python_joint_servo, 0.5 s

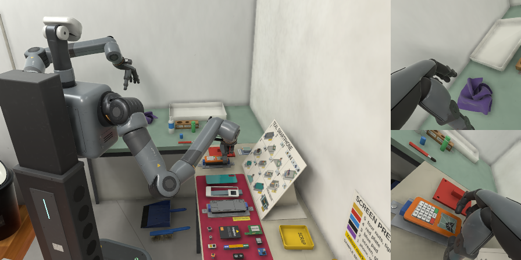R joints -20 31 32 119 57 -79 -26, 390 -503 36, 0 0 -100, 97 23 0, 29, tips 17 15 108, 27 78 109, 6 44 75, -13 40 67. L joints 91 62 -72 96 -107 74 -123, 601 78 268, 0 0 -100, -100 0 0, 96, tips 17 13 122, 29 -106 123, 6 -107 125, -18 -107 121. Torso joints 575. Base. Camera -794 -786 792, 84 30 -45, 33 -94 -2
right.servo_j([-0.348, 0.548, 0.564, 2.073, 1.003, -1.384, -0.451])
right.gripper.move(0.029)
right.move_thumb(0.017, 0.015, 0.108)
right.move_index(0.027, 0.078, 0.109)
right.move_middle(0.006, 0.044, 0.075)
right.move_ring(-0.013, 0.040, 0.067)
left.servo_j([1.591, 1.074, -1.249, 1.673, -1.870, 1.292, -2.140])
left.gripper.move(0.096)
left.move_thumb(0.017, 0.013, 0.122)
left.move_index(0.029, -0.106, 0.123)
left.move_middle(0.006, -0.107, 0.125)
left.move_ring(-0.018, -0.107, 0.121)
torso.move(0.575)
base.move(0.000, 0.000, 0.000)

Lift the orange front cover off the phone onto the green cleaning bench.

right.servo_j([-0.350, 0.545, 0.561, 2.068, 1.000, -1.377, -0.457])
right.gripper.move(0.020)
right.move_thumb(0.017, 0.021, 0.108)
right.move_index(0.026, 0.071, 0.108)
right.move_middle(0.006, 0.044, 0.072)
right.move_ring(-0.013, 0.040, 0.064)
